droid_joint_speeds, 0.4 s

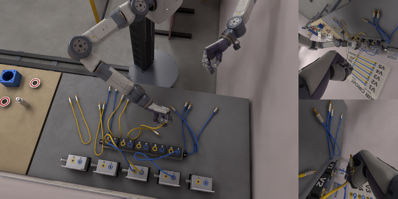R joints 54 98 -85 110 -52 -14 74, 519 -529 120, 71 -51 -49, 63 77 11, 0, tips 17 42 106, 19 51 108, 7 46 62, -10 44 55, -22 42 51. L joints 101 10 -99 86 -22 18 5, 539 -250 332, 54 -84 4, 72 48 50, 0, tips 14 -46 122, 22 -51 126, 4 -49 125, -13 -51 122, -28 -53 109. Torso joints 708. Base. Camera 658 -797 1184, -26 29 -92, 76 65 -1

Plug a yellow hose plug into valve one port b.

[-0.83, 0.02, 0.86, 0.35, 1.63, -0.67, -1.07, 1.00, -0.001, 0.001, 0.000, -0.001, 0.000, -0.001, 0.000, 0.000, 0.000, 0.000, 0.000, 0.000, 0.000, 0.000, 0.000, 0.00, 0.00, 0.00, 0.00, 0.00, 0.00, 0.00, 0.99, 0.000, 0.000, 0.000, 0.000, 0.000, 0.000, 0.000, 0.000, 0.000, 0.000, 0.000, 0.000, 0.000, 0.000, 0.000, -0.001, 0.000, 0.000, 0.000]
